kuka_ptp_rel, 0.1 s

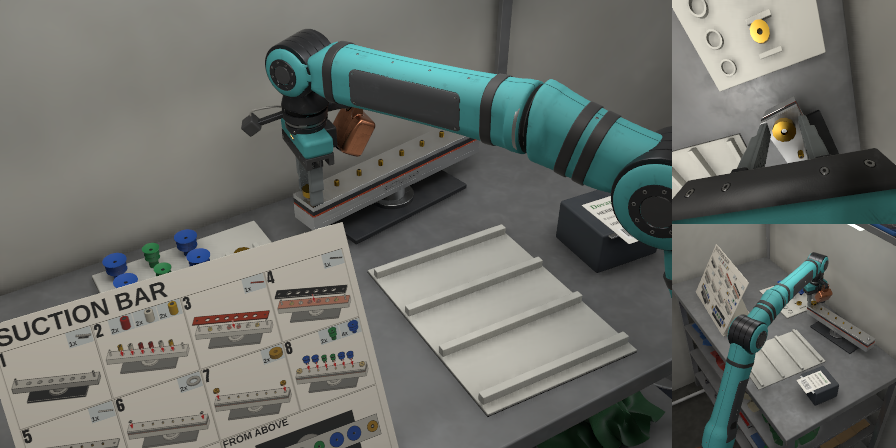R joints -14 24 67 0 88 122, 875 206 104, 0 0 -100, 95 -31 0, 40. Base. Camera -31 877 849, 63 -50 -59, -65 -76 -4

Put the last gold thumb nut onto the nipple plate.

PTP_REL {A1 0.00, A2 0.08, A3 -0.87, A4 0.00, A5 0.79, A6 0.00}
